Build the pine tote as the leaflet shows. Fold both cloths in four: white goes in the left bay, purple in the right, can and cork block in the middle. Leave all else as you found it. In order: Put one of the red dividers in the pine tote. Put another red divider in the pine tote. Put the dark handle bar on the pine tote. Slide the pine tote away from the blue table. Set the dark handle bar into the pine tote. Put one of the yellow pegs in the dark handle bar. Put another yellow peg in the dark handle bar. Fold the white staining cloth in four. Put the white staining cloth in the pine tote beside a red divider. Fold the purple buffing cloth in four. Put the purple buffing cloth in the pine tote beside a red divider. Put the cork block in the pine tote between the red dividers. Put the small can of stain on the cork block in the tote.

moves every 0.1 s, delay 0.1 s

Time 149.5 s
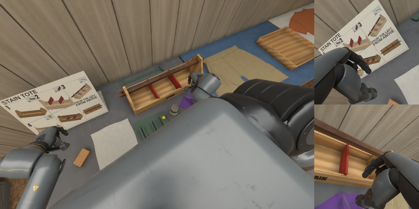C565 R547656352500600508496492600025t517517624i526573625m506544575r487540566e593597246 L402647279500600500549500413021t517479624i526428625m506456575r487460567e418598167 E464564

R466520464499494500500t500505499i499495499m500500499 L544515519500509500500
R468518462498493500500t500502500i500499500e491498481 L544515518500508500500
R471515459498491500500t500503500i500497499 L545514518500508500500
R474511456498489500500t500501500i500502500 L545513518500508500500
R476507454497487500500m500500501 L546512517501509499500e508514518
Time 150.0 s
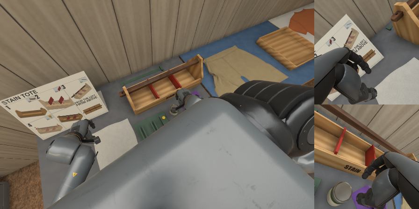C565 R530665330500600506481494598019t517521623i526569624m506544574r487540566e588595234 L427655289499600499534500406021t517479624i526428625m506456575r487460567e424607176 E464564

R479503453497486500500 L546512517501509499500e508513519
R482500452497485500500 L542512516500508499500e510512519
R484503453497485500500 L526507510
R486509458497486500500 L509502503500502500500
R491520473497491500500
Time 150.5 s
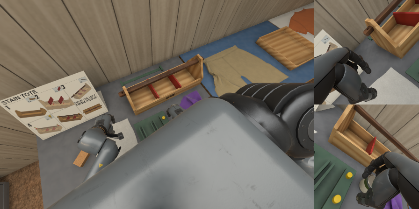C565 R520667306500600502456499590020t517521623i526571625m506544575r487540566e591585226 L444659295499600499523500403021t517479624i526428625m506456575r487460567e427612184 E464564

R496527489 L499500499
R499520498499499501500
hold
hold
hold
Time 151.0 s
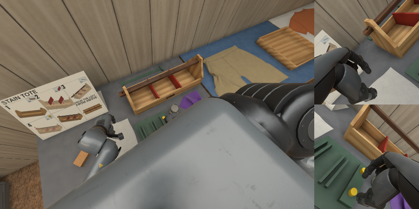C565 R519675303500600500453500588020t517521623i526571625m506544575r487540566e590587227 L444659295500600500523500403021t517479624i526428625m506456575r487460567e427612183 E464564

R501510499t500502500i500498500
R502521499m500500499
R502524499t500507499i499494499m500500497r500501498
R501521500t499500500i500499500m500500499r500500501
R501517500t500504499i500496499r500501500
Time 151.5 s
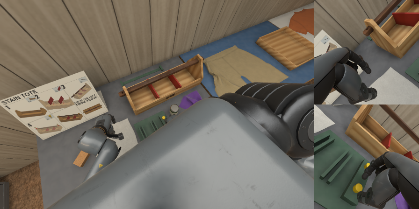C565 R520684302500600500453500588014t517525623i525567624m506544573r487540565e586591227 L444659295500600500523500403021t517479624i526428625m506456575r487460567e427612184 E464564

R501514500t500498501i500502501m500500502r500500501
R500509500m500500501 L500500500
hold
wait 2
R500500500t500504500i500497500
Rt500506500i500495500
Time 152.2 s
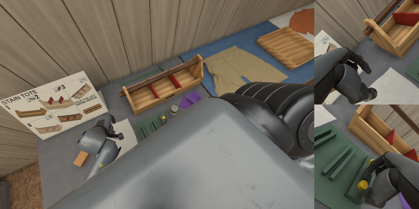C565 R520688303500600500453500588016t517523624i525568625m506544575r487540566e584593227 L444659295500600500523500403021t517479624i526428625m506456575r487460567e427612184 E464564

Rt500506500i500495500
Rt500505500i500495500
Rt500505500i500495500
Rt500505500i500494500
Rt501503499i500496499
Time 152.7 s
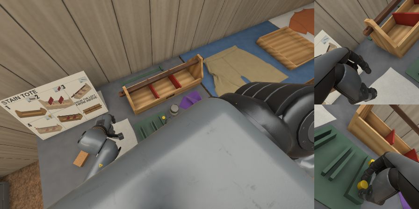C565 R520688303500600500453500588006t517530624i525563626m506544575r487540566e584593227 L444659295500600500523500403021t517479624i526428625m506456575r487460567e427612184 E464564

Rt501507498i499492497m500500498r500500498
Rt501511496i499489495m500500497r500500497
Ri499490496m500500497r500500497
Rt502512497i499489497m500500497r500500497
Rt503511497i499489497m500500497r500500497
